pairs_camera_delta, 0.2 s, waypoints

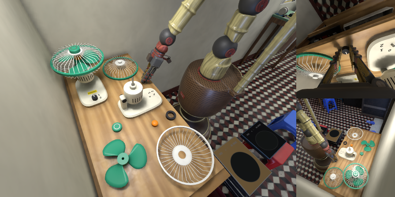R -22 -128 843, -43 63 65, 21 77 -61, 27. Camera 614, 5 -63 -78

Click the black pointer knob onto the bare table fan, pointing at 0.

position x=+0 y=-8 z=-10 grip=-6
